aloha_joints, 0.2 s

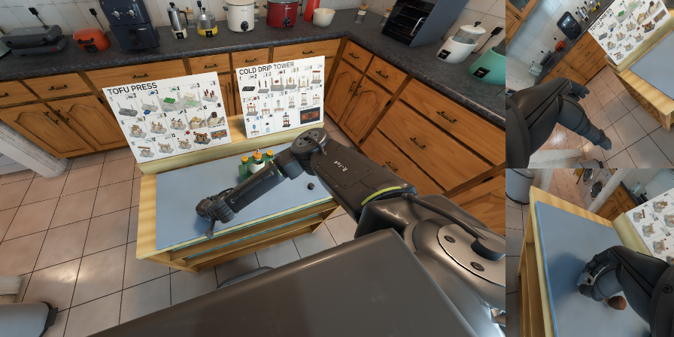R joints 68 13 -119 99 19 -48 80, 398 75 815, 0 0 -100, 73 68 0, 17, tips 13 24 104, 20 53 105, 6 54 105, -8 34 52, -18 34 47. L joints 67 124 -59 121 106 -57 1, 325 489 1186, 0 0 -100, -100 0 0, 81, tips 13 10 103, 18 -89 104, 3 -89 105, -11 -90 102, -24 -88 86. Torso joints 804. Base. Head -17 54. Camera 122 -19 1464, 56 -17 -81, -29 -96 0
[1.172, 2.167, -1.023, 2.118, 1.855, -0.988, 0.024, 1.00, 0.013, 0.010, 0.103, 0.018, -0.089, 0.104, 0.003, -0.089, 0.105, -0.011, -0.090, 0.102, -0.024, -0.088, 0.086, 1.187, 0.229, -2.069, 1.725, 0.327, -0.840, 1.400, 0.21, 0.013, 0.024, 0.104, 0.020, 0.053, 0.105, 0.006, 0.054, 0.105, -0.008, 0.034, 0.052, -0.018, 0.034, 0.047, 0.804, 0.000, 0.000, 0.000, -0.299, 0.949]

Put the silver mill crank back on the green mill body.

[1.172, 2.168, -1.023, 2.118, 1.855, -0.988, 0.024, 1.00, 0.013, 0.010, 0.103, 0.018, -0.089, 0.104, 0.003, -0.089, 0.105, -0.011, -0.090, 0.102, -0.024, -0.088, 0.086, 1.234, 0.246, -2.050, 1.793, 0.373, -0.879, 1.385, 0.03, 0.015, 0.045, 0.096, 0.018, 0.043, 0.102, 0.005, 0.043, 0.100, -0.008, 0.034, 0.051, -0.018, 0.033, 0.046, 0.804, 0.000, 0.000, 0.000, -0.298, 0.949]
